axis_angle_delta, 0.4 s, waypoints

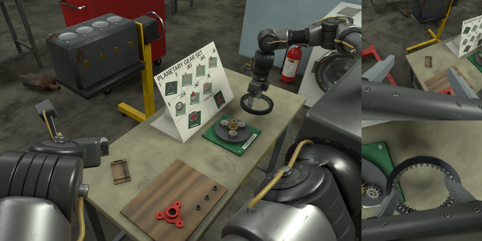R 505 -442 87, 1 0 -100, 16 -99 0, 93. L 491 381 404, 72 -40 -56, -53 -84 -8, 110. Base. Camera 45 527 821, 53 -56 -64, -72 -69 1

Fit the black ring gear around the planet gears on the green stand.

right position: 0.2 9.1 3.0; rotation: -0.06 0.25 -0.97 1.9; gripper: 11.0
left position: 0.0 0.1 0.0; rotation: -0.97 -0.12 -0.21 0.1
base: 0.0 0.0 0.0
